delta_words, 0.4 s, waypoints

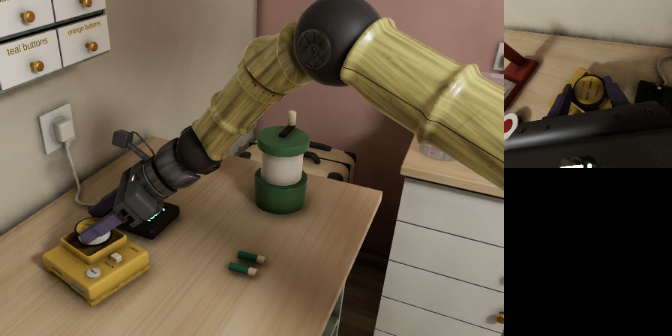R -251 492 684, -81 59 -8, -9 0 100, 58. Camera 577, 1 49 87, 100 -2 0

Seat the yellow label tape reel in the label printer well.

R down 10 close 4
